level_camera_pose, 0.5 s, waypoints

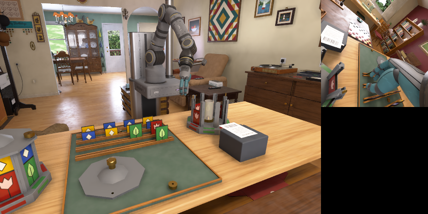R 102 200 797, -4 100 -2, -31 -4 -95, 18, tips 12 24 104, 18 54 105, 3 54 105. Base. Camera 381, -1 32 95, 100 2 0
R525550449496600498469496405018t500500500i500500500m500500500 B500500500

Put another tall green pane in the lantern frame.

R476565426499600500535500406018
